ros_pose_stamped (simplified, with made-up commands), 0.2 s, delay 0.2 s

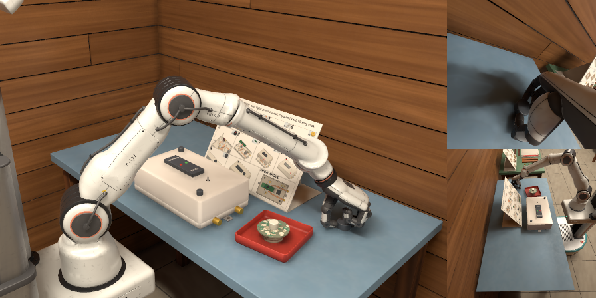R 713 -344 0, 0 1 -100, 76 -65 0, 19, tips 24 38 154, 24 95 156, 9 61 98, -14 57 87, -30 57 78. Base. Camera -384 -929 787, 64 65 -41, 72 -70 2
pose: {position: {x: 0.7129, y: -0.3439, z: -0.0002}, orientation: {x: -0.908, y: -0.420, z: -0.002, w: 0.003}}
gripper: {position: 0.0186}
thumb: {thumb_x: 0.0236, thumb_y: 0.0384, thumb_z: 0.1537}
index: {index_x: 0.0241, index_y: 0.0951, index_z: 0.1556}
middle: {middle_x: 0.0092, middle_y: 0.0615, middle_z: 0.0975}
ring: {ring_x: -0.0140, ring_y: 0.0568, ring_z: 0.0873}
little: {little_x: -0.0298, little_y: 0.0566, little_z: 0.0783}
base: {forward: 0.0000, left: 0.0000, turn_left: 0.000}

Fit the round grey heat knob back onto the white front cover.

pose: {position: {x: 0.6991, y: -0.3202, z: 0.0306}, orientation: {x: -0.904, y: -0.428, z: -0.002, w: 0.004}}
gripper: {position: 0.0039}
thumb: {thumb_x: 0.0247, thumb_y: 0.0512, thumb_z: 0.1497}
index: {index_x: 0.0261, index_y: 0.0821, index_z: 0.1505}
middle: {middle_x: 0.0092, middle_y: 0.0614, middle_z: 0.0917}
ring: {ring_x: -0.0139, ring_y: 0.0583, ring_z: 0.0815}
little: {little_x: -0.0301, little_y: 0.0580, little_z: 0.0740}
